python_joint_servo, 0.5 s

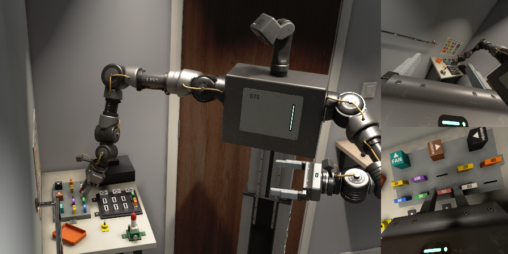R joints 15 93 -84 100 -2 -30 -39, 244 -720 38, 29 -40 -87, -81 -58 0, 40. L joints 51 39 -30 108 -53 24 -98, 524 94 452, 6 -100 -7, -97 -8 23, 110. Torso joints 914. Base. Camera 1714 219 1108, -87 -28 -40, -33 94 5
right.servo_j([0.262, 1.627, -1.471, 1.739, -0.040, -0.529, -0.677])
right.gripper.move(0.040)
left.servo_j([0.895, 0.682, -0.518, 1.893, -0.922, 0.414, -1.719])
left.gripper.move(0.110)
torso.move(0.914)
base.move(0.000, 0.000, 0.000)

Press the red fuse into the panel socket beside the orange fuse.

right.servo_j([0.262, 1.626, -1.471, 1.738, -0.040, -0.527, -0.677])
right.gripper.move(0.000)
